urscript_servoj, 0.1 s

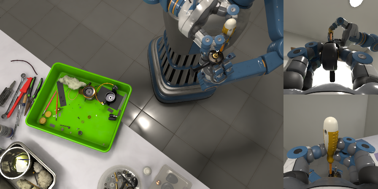R joints -70 -40 -54 129 47 10 8, 430 -174 464, 76 65 1, 63 -73 -26, 12, tips 0 -18 107, 15 18 109, -15 16 108. L joints 15 103 62 92 75 85 -107, 425 -150 318, 7 -19 98, -93 -38 -1, 22, tips 0 23 115, 15 -22 117, -15 -23 117. Torso joints 85. Camera 687 -402 901, -31 4 -95, 14 99 0
servoj([-1.2145, -0.7055, -0.9503, 2.2524, 0.8219, 0.1686, 0.1403]) # right
rq_move(229) # right
set_thumb([0.000, -0.018, 0.107]) # right
set_index([0.015, 0.018, 0.109]) # right
set_middle([-0.015, 0.016, 0.108]) # right
servoj([0.2635, 1.8060, 1.0825, 1.6063, 1.3078, 1.4852, -1.8650]) # left
rq_move(205) # left
set_thumb([0.000, 0.023, 0.115]) # left
set_index([0.015, -0.022, 0.117]) # left
set_middle([-0.015, -0.023, 0.117]) # left
set_torso([0.085])

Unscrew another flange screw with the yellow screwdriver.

servoj([-1.2376, -0.7048, -1.0010, 2.2160, 0.7961, 0.2712, 0.1278]) # right
rq_move(255) # right
set_thumb([0.000, -0.008, 0.099]) # right
set_index([0.015, 0.008, 0.104]) # right
set_middle([-0.014, 0.008, 0.103]) # right
servoj([0.2517, 1.7751, 1.0523, 1.6268, 1.3385, 1.5109, -1.4074]) # left
rq_move(239) # left
set_thumb([0.000, 0.007, 0.106]) # left
set_index([0.007, -0.009, 0.110]) # left
set_middle([-0.008, -0.009, 0.110]) # left
